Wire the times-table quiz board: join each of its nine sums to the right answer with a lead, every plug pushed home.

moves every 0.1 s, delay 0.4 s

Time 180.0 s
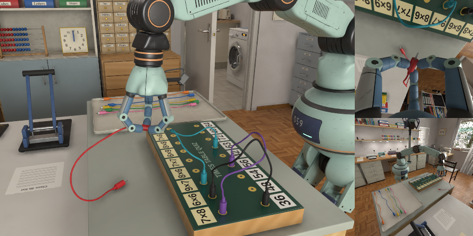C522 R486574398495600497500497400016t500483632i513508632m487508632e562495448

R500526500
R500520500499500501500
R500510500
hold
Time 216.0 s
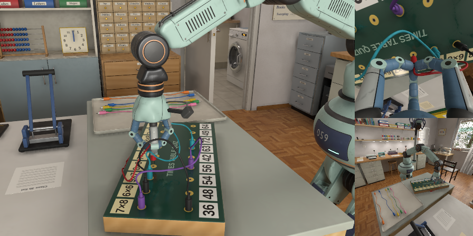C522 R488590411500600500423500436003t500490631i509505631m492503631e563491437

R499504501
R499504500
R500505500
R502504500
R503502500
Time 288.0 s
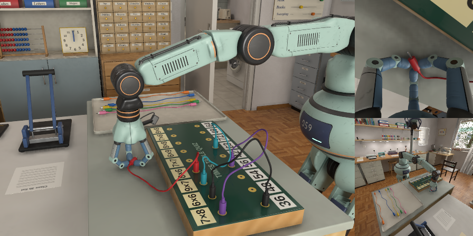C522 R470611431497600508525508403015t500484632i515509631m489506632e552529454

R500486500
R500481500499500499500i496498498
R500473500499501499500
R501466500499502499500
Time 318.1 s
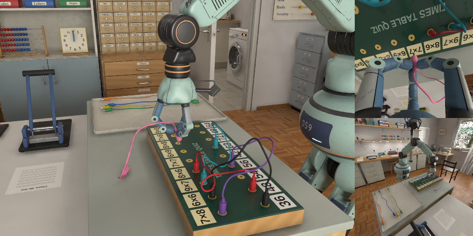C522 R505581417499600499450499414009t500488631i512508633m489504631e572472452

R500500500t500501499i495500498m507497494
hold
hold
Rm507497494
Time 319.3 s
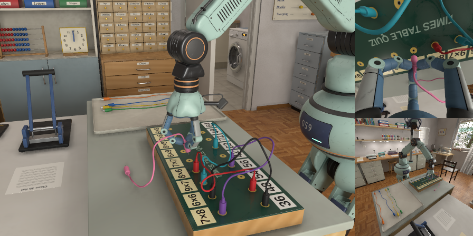C522 R509590418500600500449500414010t500488631i512508633m489504631e571474451

Rm508497494
R500500500
R500502501
R500504501i496499498
R499504500
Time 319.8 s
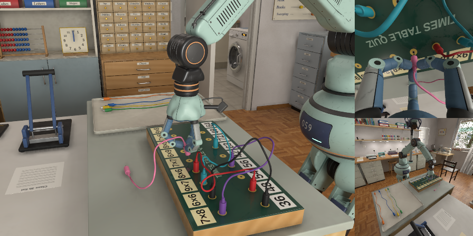C522 R509591418500600500449500414010t500487631i512508633m489503630e570475451

R499504500
R500504500
R502503500
R504501500
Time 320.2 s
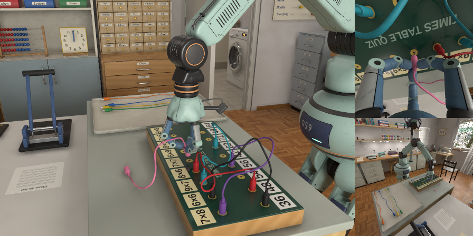C522 R509593419500600500449500414010t500487631i512508633m489503630e570476451

R506500500
R508500501t500502499
R507500501
Rm506498496
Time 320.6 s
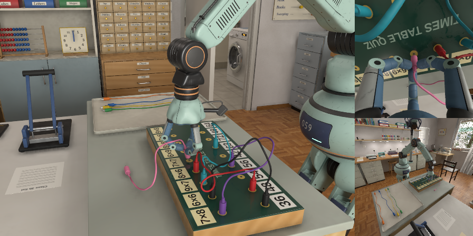C522 R509594419500600500449500414010t500487632i512508633m489503630e569476450

Rm505498497
hold
hold
R500504500t500504497i493497496m506497496
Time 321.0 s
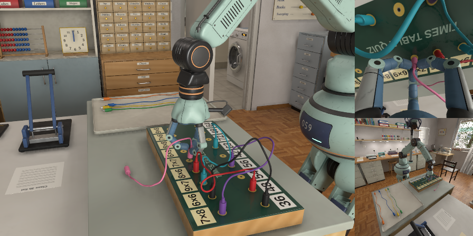C522 R512594419500600500449500414009t500487632i513508633m491503629e571474450

R500507500t500508494i487494491m510494492
R500509500t500512491i482490486m515492488
R500510500t500514490i480489484m517490485
R501510500t500515489i478487482m519489482
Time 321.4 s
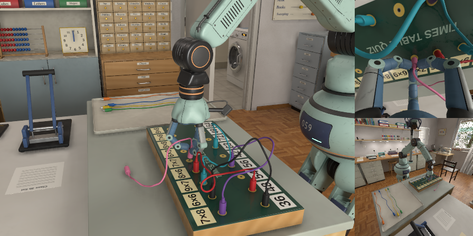C522 R512594419500600500449500414009t500487632i512509633m491503629e571474450

R501511500t499516488i477486480m521489480
R501509500i477484477m522491482
Rt500517488
R502502500i477483477
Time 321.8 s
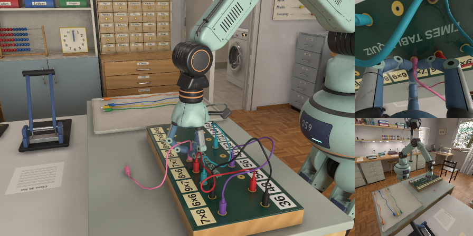C522 R511596419500600500449500414009t500488631i512509632m490503629e570476450

R502497500
R502494500
R502493500t500518486i476482475m523489479
hold
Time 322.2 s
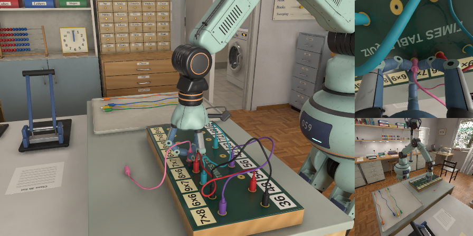C522 R511597419500600499449499414009t500488631i511510632m490503630e569477450

hold
R502495500t500517487i477483477m522490480
Rt500515488i478484479m520491482
Rt500514489i479485481m519491484
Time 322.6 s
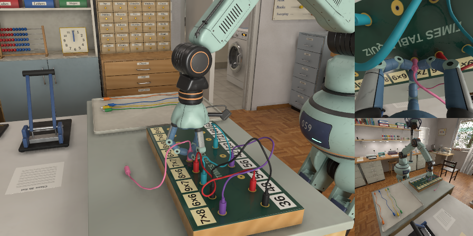C522 R511597419500600500449500414008t500489632i511510633m490503632e570476450

Rt500514490i480485482m518491485
R501499500t500513490i481486483m517492486
Rt500512491i482486484m517492487
Ri482487484m516493487
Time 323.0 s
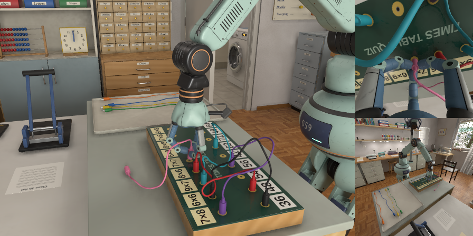C522 R512596419500600500449500414008t500489633i511510634m490504632e570475450

Ri483487485m516493488
Rm515493488
Rt500511492
R501499500t500506496i490492493m509496494
R501498500t500501500i499499500m501500500
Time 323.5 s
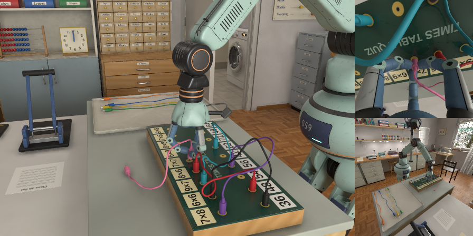C522 R512595419500600500449500414008t500489633i511509634m490504632e570475450

Rt500498500i502501500m498501500
R500498500t500496500i503502500m496502500
R500498500t500494499i505502499m494504500
R499498500i504500498m495505500
R499497499i502499498
R498496499i500498499m499502500
R498496499
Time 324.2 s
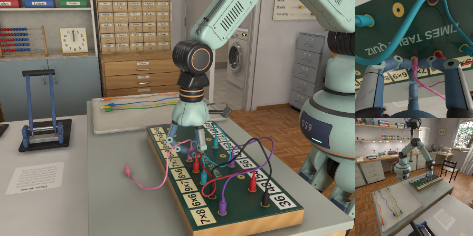C522 R512595419500600500449500414012t500486633i513511635m488504632e570475450

hold
Ri500499500
hold
hold
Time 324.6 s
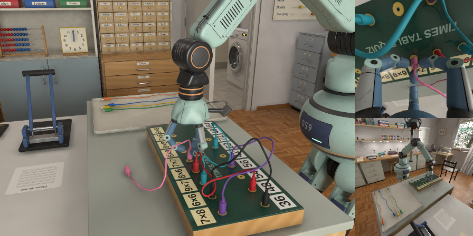C522 R511594419500600500449500414021t500482633i516511633m484509632e571475450

Rt500505500i496497500m504498500
hold
Rt500505500i495497500m504498500
Rt500504500i495497500m504498500
Rt500504500i499500500m504498500
Rt500501498i497498497m502499498
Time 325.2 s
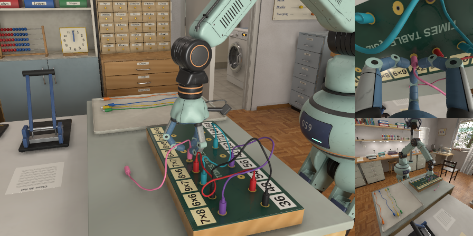C522 R511593418500600500449500414017t500484633i514508633m485508632e571475450

Rt500501498i496497496m503498497
hold
Rt500504498i494496497m505497497
Rt500505498m506497497
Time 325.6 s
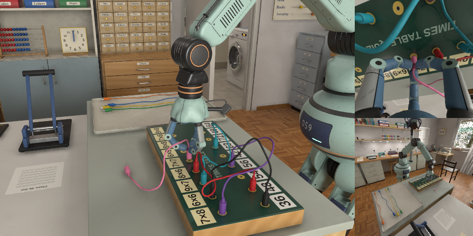C522 R511593418500600500449500414008t500488633i511507633m490506633e571475450

Ri493496497
Ri493496496m506497496
hold
R500502500t500507496i491494493m509495493
R500505500i490494493m510495493
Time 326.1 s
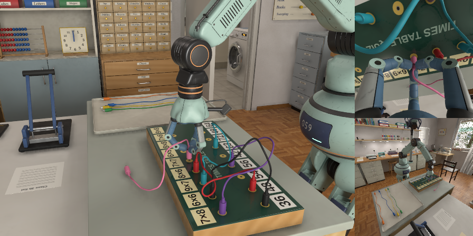C522 R511593418500600500449500414008t500488632i510506632m489506632e571475450

R500508500t500508495i489493492m511494492
R500510500m511494491
R500511500i488492491m512493491
R499512500t500509494i487492490m513493490
R499513500
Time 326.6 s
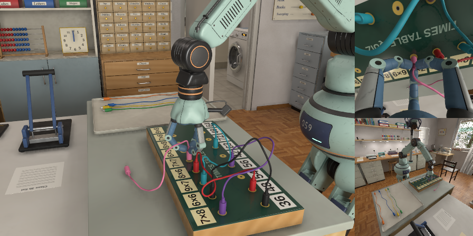C522 R511594418500600500449500414008t500488632i510506633m489506633e570475450

Rt500511494i486492490m513493490
R499510500i485492489m514492489
R499506500t500512494i484491489
R499502500t500512493i484491488m515491488
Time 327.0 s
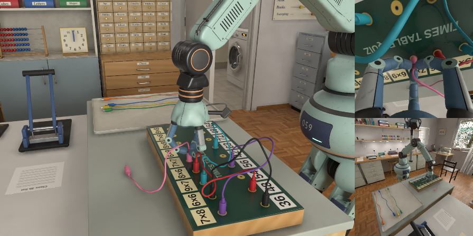C522 R511595418500600500449499414008t500487632i511506632m489506632e570476450

R499500500
R499499500t500513491i482490486m516490486
hold
R499499500t500514490i481489484m518490484
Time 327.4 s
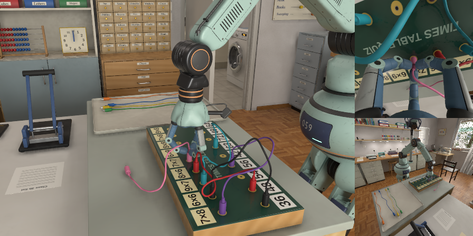C522 R511595418500600500449500414008t500488632i511506632m490506632e570476450

hold
Rt500515489i480489482m519489483
Rt500509494i488493491m511493491
Rt500501499i499499499m501499499
Rt500498500i502501500m498501500
Rt500496500i504502500m496502500
Rt500490500i509505500m491505500
Rt500492500i507505500
Rm495503500
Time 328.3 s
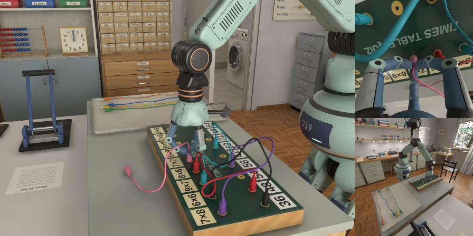C522 R511595418500600500449500414008t500488633i510506633m490506633e570476450

hold
hold
hold
hold
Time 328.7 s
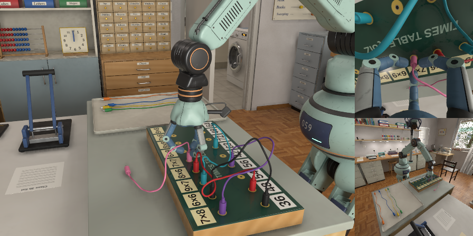C522 R511595418500600500449500414023t500480633i517509633m483509632e570476450

R500499500
R500495500
R500488500
R501479500
R501469500
R499462500500494500500
R496459500500483500500
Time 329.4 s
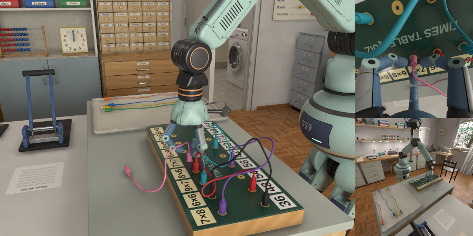C522 R511594418500600500449500414027t500478632i519511633m482511633e570475450

R489464501501472500500
R478473501501463500500
R469484501501459499500
R461493501501457499500
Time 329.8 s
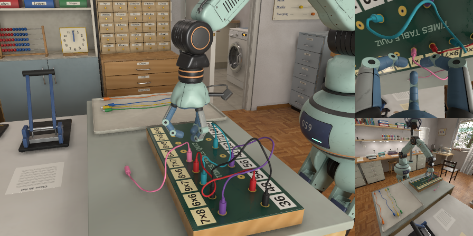C522 R511581418500600500453500412027t500478632i519511633m482511633e575468452

R457500501500457500500
R458505501500457500500
R462510501500461501500
R465518501500470501500
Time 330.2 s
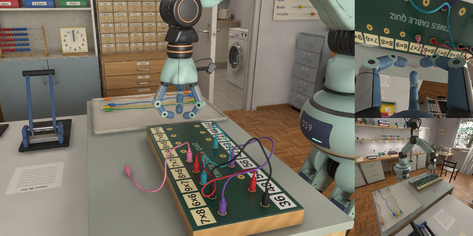C522 R504569419500600500494500400027t500478632i519511633m482511633e573469454

R469527501500481502500
R473538500499491504500
R478543500498497505500
R483543500498500506500
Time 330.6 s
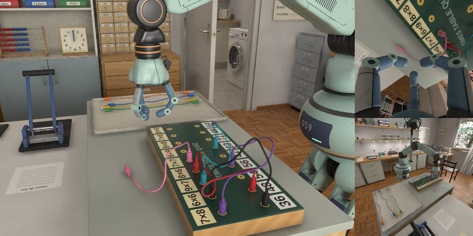C522 R487570419501600500555499417027t500478632i519511633m482511633e562487452

R486537500498501506500
R490527500
R494517500499500503500
hold
